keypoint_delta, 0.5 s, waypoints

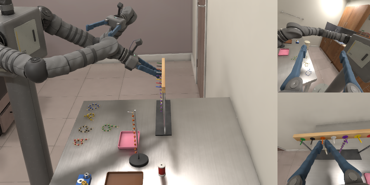R 47 672 1539, 82 57 5, 6 0 -100, 8. L -229 522 1752, -56 7 -83, -82 -17 54, 124. Camera 871, -3 44 90, 100 6 0

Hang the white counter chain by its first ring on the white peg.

R500500500500500504500500495
